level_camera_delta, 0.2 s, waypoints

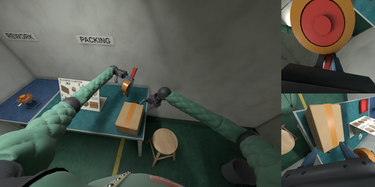R 36 641 477, -56 82 14, -80 -57 19, 72. L -80 590 739, 86 20 -47, 30 56 78, 22. Base. Head 5 46. Camera 876, 0 72 69, 100 0 0

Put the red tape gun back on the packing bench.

R542477475500499500530 L482514497514514505478 B500500500
